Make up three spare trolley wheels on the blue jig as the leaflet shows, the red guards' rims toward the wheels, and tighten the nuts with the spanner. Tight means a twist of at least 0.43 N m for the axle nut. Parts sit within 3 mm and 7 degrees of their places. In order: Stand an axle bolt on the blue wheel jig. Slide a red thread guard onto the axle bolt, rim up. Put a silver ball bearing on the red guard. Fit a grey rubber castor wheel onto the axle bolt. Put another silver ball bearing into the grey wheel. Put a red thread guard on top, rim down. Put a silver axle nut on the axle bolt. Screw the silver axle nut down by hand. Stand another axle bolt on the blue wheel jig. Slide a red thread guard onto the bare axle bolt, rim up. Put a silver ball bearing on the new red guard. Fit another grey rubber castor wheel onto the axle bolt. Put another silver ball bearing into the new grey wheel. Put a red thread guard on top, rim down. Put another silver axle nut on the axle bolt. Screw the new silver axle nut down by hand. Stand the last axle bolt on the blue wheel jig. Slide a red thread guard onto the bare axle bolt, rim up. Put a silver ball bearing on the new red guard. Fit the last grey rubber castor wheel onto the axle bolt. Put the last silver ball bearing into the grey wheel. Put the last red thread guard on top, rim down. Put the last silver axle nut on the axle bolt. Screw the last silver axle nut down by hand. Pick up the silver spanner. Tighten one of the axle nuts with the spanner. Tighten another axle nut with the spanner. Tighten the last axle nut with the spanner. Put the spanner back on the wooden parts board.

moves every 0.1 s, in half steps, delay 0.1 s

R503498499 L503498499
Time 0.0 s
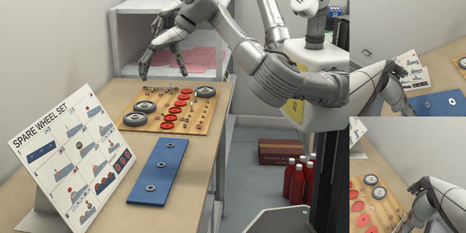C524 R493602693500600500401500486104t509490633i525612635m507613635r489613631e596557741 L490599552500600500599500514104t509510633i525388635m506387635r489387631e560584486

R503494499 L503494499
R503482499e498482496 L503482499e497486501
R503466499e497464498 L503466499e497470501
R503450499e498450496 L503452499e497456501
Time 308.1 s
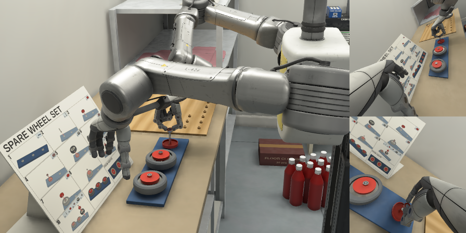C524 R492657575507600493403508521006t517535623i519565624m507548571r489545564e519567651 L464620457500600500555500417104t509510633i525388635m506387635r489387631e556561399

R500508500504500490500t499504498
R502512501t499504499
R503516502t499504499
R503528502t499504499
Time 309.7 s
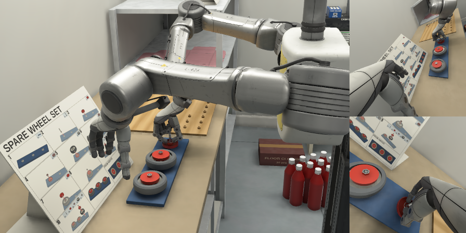C524 R491669575513599496403514522006t517534622i519565624m507548571r489545564e516575649 L464620457500600500555500417104t509510633i525388635m506387635r489387631e556561399

Rt500498501i500502500
R502496501t499496500i499505500m500499504r500499503
R502486501t499492500i499508500m500499506r500499505
R502472501t498490500i498510500m500500506r500499505
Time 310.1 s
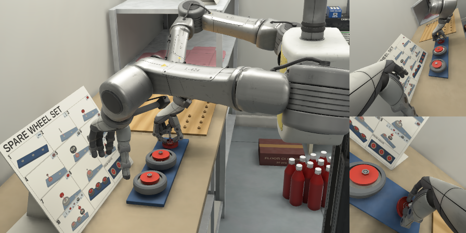C524 R491668575513599496403514522013t516530622i518571624m507547575r489544567e516575649 L464620457500600500555500417104t509510633i525388635m506387635r489387631e556561399

R507456516t499491500i499509500m500500504r500499504
R514440542t499496500
R524440571m500500502r500500502e558448566
R530452592r500500501
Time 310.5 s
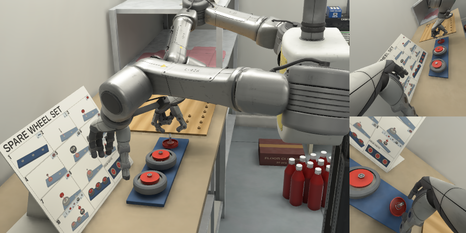C524 R494658582513599495403514522025t515522622i517580624m507547579r489544571e523566657 L464620457500600501555500417104t509510633i525388635m506387635r489387631e556561399

R535470604502504501500
R534482608503510502500
R534490608503516502500
R534494608502516504500
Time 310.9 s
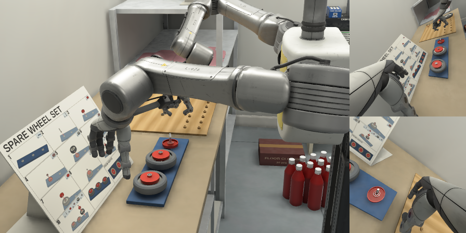C524 R500653604511599496405512528025t515522622i517580624m507547580r489544571e541562674 L464620458500600500555500417104t509510633i525388635m506387635r489387631e556561399

R537496608502516504500e600494566
R536498609505516503500e601494558
R534498608505516503500e603498550
R534500608503516502500e610502547
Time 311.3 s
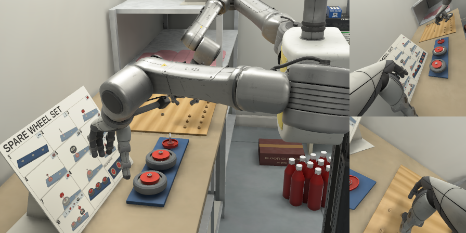C524 R507653625508600497408508539025t515522622i517580624m507547580r489544571e563561687 L465619458500600501555500417104t509510633i525388635m506387635r489387631e556561399

R536500609502516504500e617502539
R537500608504516505500
R535498606504516505500
R535498606504516505500
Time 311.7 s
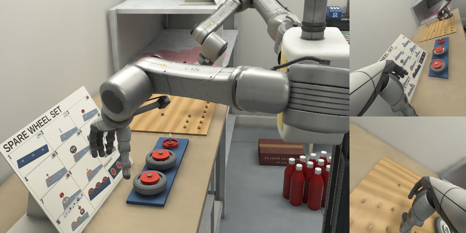C524 R514653648504600498413505549025t515522622i517580624m507547580r489544571e588562694 L465619458500600500555500417104t509510633i525388635m506387635r489387631e556561399

R534498608502516504500
R534498608502516504500
R535500606502516504500
R535500606504516505500
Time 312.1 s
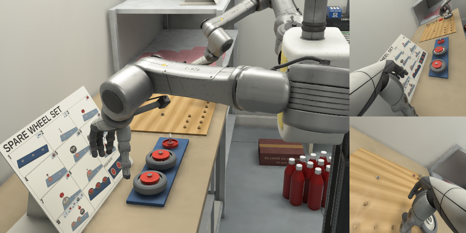C524 R521653669502600499419502558025t515522622i517580624m507547580r489544571e610564694 L465619458500600500555500417104t509510633i525388635m506387635r489387631e556561399

R535500606504516505500
R535500606504516505500
R533504598503512502500
R527512585502508501500
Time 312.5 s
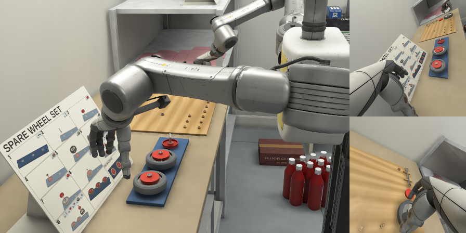C524 R528654691499600501425499566025t515522622i517580624m507547580r489544571e624564691 L465619458500600500555500417104t509510633i525388635m506387635r489387631e556561399

R519518561e518506497
R511520532502500501500
R504514509
R503508502
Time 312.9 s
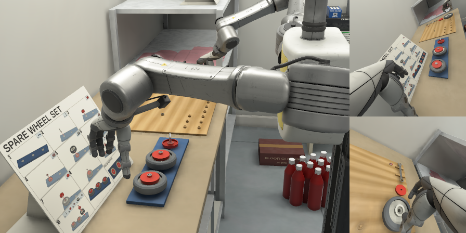C524 R531658699499600501426498567025t515522622i517580624m507547580r489544571e626565691 L464619458500600500555500417104t509510633i525388635m506387635r489387631e556561399

R503502499
hold
hold
R500498500
hold
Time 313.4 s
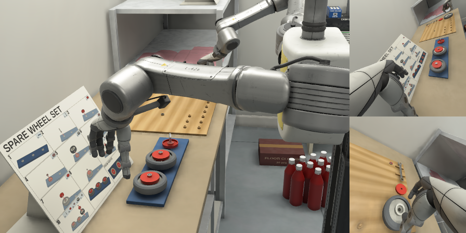C524 R531658700499600501426498567025t515522622i517580624m507547580r489544571e626565691 L465619458500600500555500417104t509510633i525388635m506387635r489387631e556561399

hold
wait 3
R502498497
hold
hold
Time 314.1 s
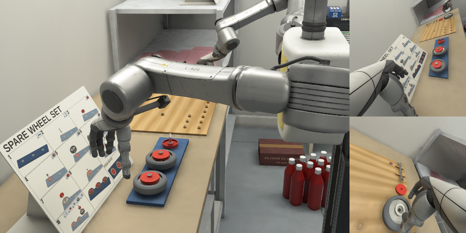C524 R531658699499600501426498567025t515522622i517580624m507547580r489544571e626565691 L464619458500600500555500417104t509510633i525388635m506387635r489387631e556561399

hold
R501512498
R501526498
R501542498
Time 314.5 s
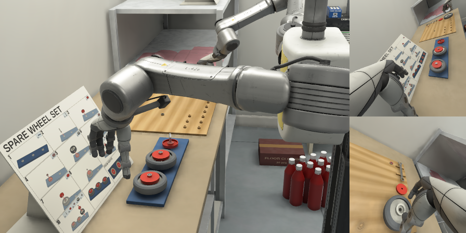C524 R530661699499600501426498567025t515522622i517580624m507547580r489544571e624565691 L465619458500600500555500417104t509510633i525388635m506387635r489387631e556561399

R502548501
R501540498
R503526499
hold
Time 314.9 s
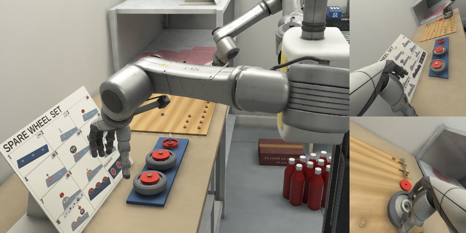C524 R530668699499600501426498567024t515522622i517579624m507547580r489544571e619565693 L464619458500600500555500417104t509510633i525388635m506387635r489387631e556561399

R503510499
Ri499501500
Rt499498501
hold
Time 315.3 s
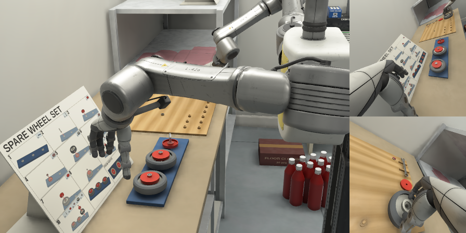C524 R530668699499600501426498567024t515523621i517579623m507547580r489544571e618566693 L465620458500600500555500417104t509510633i525388635m506387635r489387631e555561399

hold
Rt500503501i500497500
Rt501506501i501494501
Rt501510501i501491501
Rt502511501i501490501
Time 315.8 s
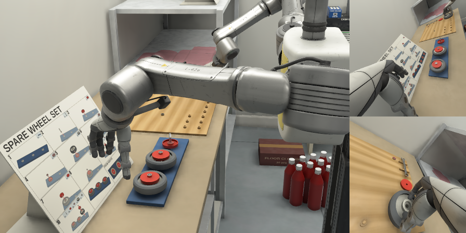C524 R530669699499600501426498567017t516527622i517574624m507547580r489544571e618566693 L465620458500600500555500417104t509510633i525388635m506387635r489387631e555561399

Rt500502499i501497498m500500499
Rt500506498i501493496m500500497r500500497
Rt500510497i502488494m500500496
Rt500510498i501490496r500500497
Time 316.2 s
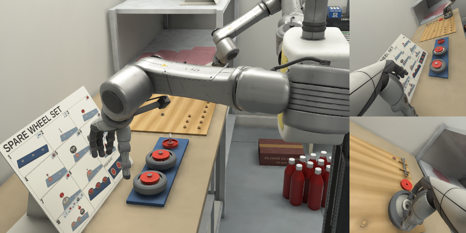C524 R530669699499600501426498567016t516528622i518572623m507547577r489544569e618566693 L465619458500600500555500417104t509510633i525388635m506387635r489387631e555561399

Rt501513497i502488496m500500497r500500497
Rt501512497m500500497r500500497
Rt501512497m500500497r500500497
Rt501512497m500500497r500501497
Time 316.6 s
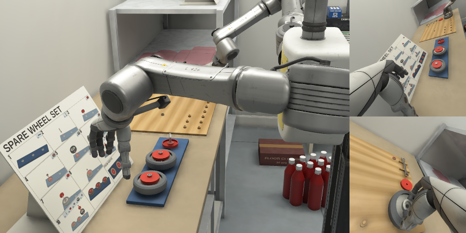C524 R530669699499600501426498567015t516528621i518572623m507547574r489544565e618566693 L465619458500600500555500417104t509510633i525388635m506387635r489387631e556561399

Rt501512498m500500497r500501497
R504498500t501512498m500500497r500501497
R504486500t501512497m500500497r500501498
R500476488t501512497m500501498r500501498
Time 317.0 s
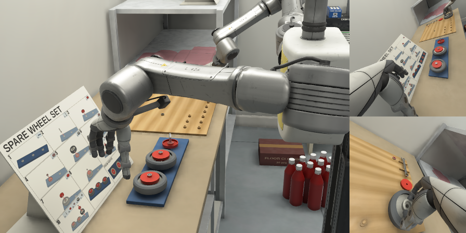C524 R530668699499600501426498567015t516528622i518572623m507547570r489545561e619566693 L464620458500600500555500417104t509510633i525388635m506387635r489387631e556561399

R492466467t500508498i501492497m500501498r500501499
R484468443500498500500t500505499i501495499m500501499r500501499
R476480421500494500500t500505499
R473490410498490499500t500507498i501493498
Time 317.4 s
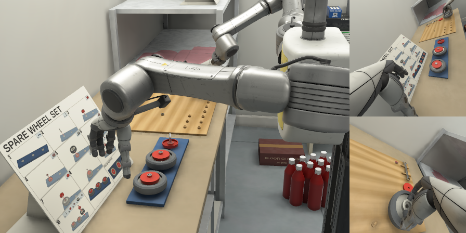C524 R527663689498600501425498566016t516528622i518573624m507548568r489546560e617565693 L465619458500600500555500417104t509510633i525388635m506387635r489387631e556561399

R473496406499488497500t500508498i501491497
R474498409499488497500t500510497i501490496
R473498406499488497500t501511497i502489496e417496505
R473498406498488499500t501512496i502488495
